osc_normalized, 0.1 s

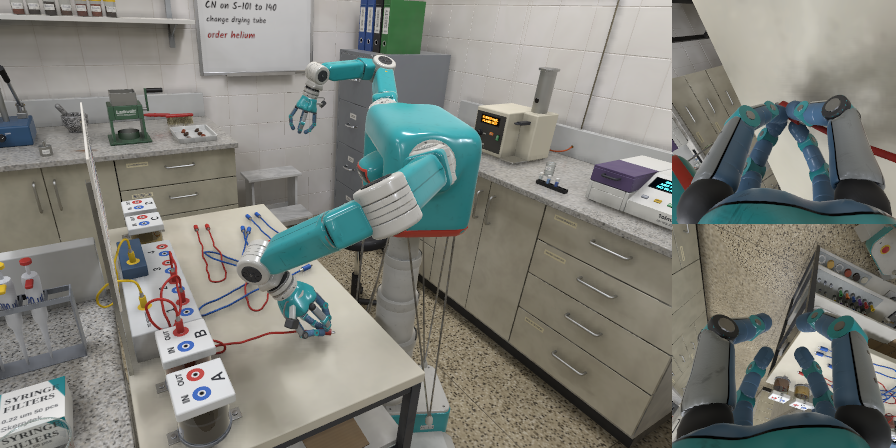R 330 -443 245, 29 0 -96, 1 100 0, 34, tips 0 -24 124, 24 0 123, 0 24 123, -24 0 123. L 295 466 37, -64 2 -77, 57 68 -45, 4, tips 0 12 119, 3 0 120, 0 -5 121, -15 0 121. Base. Camera 366 1202 649, -10 -89 -44, -99 10 4

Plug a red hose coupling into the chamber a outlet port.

[0.000, 0.000, 0.000, 0.000, 0.000, 0.000, 0.46, 0.000, 0.000, 0.000, 0.000, 0.000, 0.000, 0.000, 0.000, 0.000, 0.000, 0.000, 0.000, 0.003, 0.000, 0.037, 0.000, 0.000, 0.000, 1.00, 0.000, 0.000, 0.000, 0.000, 0.000, 0.000, 0.000, 0.000, 0.000, 0.000, 0.000, 0.000, 0.000, 0.000, 0.000]
